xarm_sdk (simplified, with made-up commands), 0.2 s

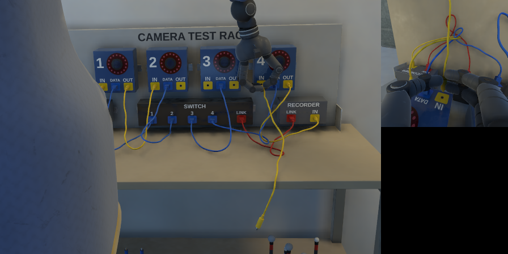R 900 -602 971, 10 -27 -96, 9 96 -26, 2, tips 0 -14 160, 15 9 161, -15 13 161. Camera -501 -284 1294, 95 -5 -30, -6 -100 -3
arm.set_servo_cartesian([900.5, -601.5, 970.9, -165.0, 6.7, 176.2])
arm.set_gripper_position(14)
arm.move_thumb(0.0, -14.4, 159.7)
arm.move_index(15.2, 8.6, 160.8)
arm.move_middle(-15.2, 12.6, 161.4)

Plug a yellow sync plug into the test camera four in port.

arm.set_servo_cartesian([901.2, -601.4, 970.9, -164.9, 6.7, 176.2])
arm.set_gripper_position(0)
arm.move_thumb(0.0, 5.7, 145.6)
arm.move_index(15.2, -7.2, 150.7)
arm.move_middle(-15.2, -6.4, 150.3)
